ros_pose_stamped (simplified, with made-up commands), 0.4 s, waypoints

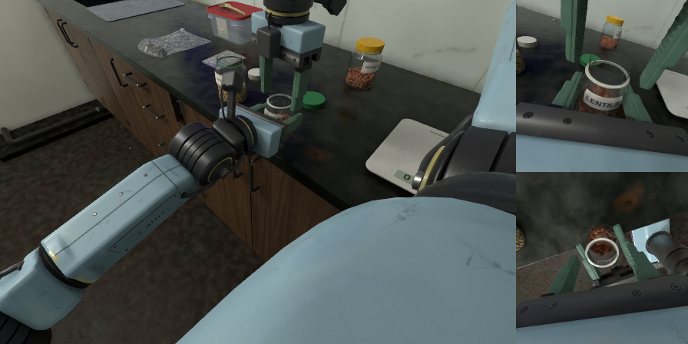R 336 -373 128, 0 0 -100, -99 11 0, 71. L 337 -382 82, 12 -97 -20, -99 -13 1, 59. Camera 77 -56 362, 48 -48 -74, -71 -71 0
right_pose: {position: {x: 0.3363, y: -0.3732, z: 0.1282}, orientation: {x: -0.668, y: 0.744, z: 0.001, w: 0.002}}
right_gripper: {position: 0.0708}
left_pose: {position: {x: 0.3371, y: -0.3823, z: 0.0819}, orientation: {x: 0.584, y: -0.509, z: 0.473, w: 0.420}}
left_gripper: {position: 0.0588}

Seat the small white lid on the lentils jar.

right_pose: {position: {x: 0.3334, y: -0.3791, z: 0.1551}, orientation: {x: -0.668, y: 0.744, z: 0.001, w: 0.001}}
left_pose: {position: {x: 0.3369, y: -0.3824, z: 0.0823}, orientation: {x: 0.583, y: -0.509, z: 0.473, w: 0.421}}
left_gripper: {position: 0.0493}
